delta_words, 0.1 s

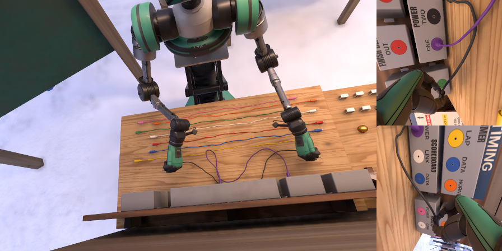R -258 872 138, -72 62 -32, 40 -1 -92, 1, tips 15 36 124, 17 59 126, 7 45 63, -10 43 56, -22 41 51. L 395 946 189, 77 58 -26, 32 0 95, 0, tips 14 -39 124, 16 -62 124, 7 -45 63, -10 -43 56, -22 -42 51. Base. Camera 1021, -17 92 36, 98 18 0

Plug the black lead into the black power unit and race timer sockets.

R right 35 up 13 away 6 ccw 10 close 1t502518494i502482493m500500500r500500500l501499501 L left 30 up 1 near 1 cw 10 tipright 1 open 1t502484494i502515495m500500499r500501501l500500500 B500500500
